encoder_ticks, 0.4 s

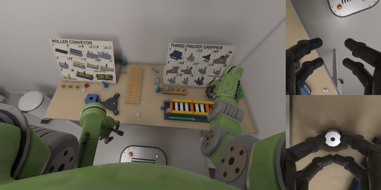R joints 28 26 26 33 149 102 -75, 552 -445 19, 1 0 -100, -97 -26 -1, 18, tips 19 -17 146, 18 17 146, -18 5 142, -18 -6 142. L joints -8 -65 50 128 60 -148 47, 216 178 151, 0 0 -100, -94 35 0, 33, tips 19 24 146, 18 -25 146, -18 -24 146, -18 24 147. Torso joints 755. Base. Camera 97 4 802, 47 4 -88, 8 -100 0
2364,2347,2340,2423,3738,3206,1200,18,19,-17,146,18,17,146,-18,5,142,-18,-6,142,1961,1311,2615,3501,2732,366,2586,33,19,24,146,18,-25,146,-18,-24,146,-18,24,147,755,0,0,2048

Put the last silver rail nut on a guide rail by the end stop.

2368,2254,2488,2485,3657,3369,1157,3,19,-1,140,18,-6,137,-18,-5,138,-18,3,138,1961,1311,2615,3502,2731,367,2585,34,19,24,147,18,-25,146,-18,-24,146,-18,24,147,755,0,0,2048
